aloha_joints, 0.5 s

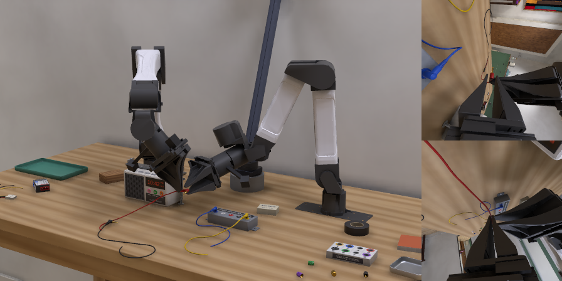R joints 35 25 84 61 51 -55, 342 -6 892, -25 60 -76, -97 -14 21, 3. L joints 67 5 151 -43 127 -80, 330 22 891, 85 -43 -31, 24 -20 95, 17. Camera 1723 988 1438, -81 -53 -24, -54 84 0
[1.164, 0.082, 2.642, -0.757, 2.221, -1.395, 0.22, 0.610, 0.440, 1.460, 1.062, 0.888, -0.963, 0.04]

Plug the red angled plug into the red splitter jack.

[1.156, 0.089, 2.635, -0.755, 2.211, -1.395, 0.00, 0.609, 0.440, 1.459, 1.061, 0.887, -0.963, 0.00]
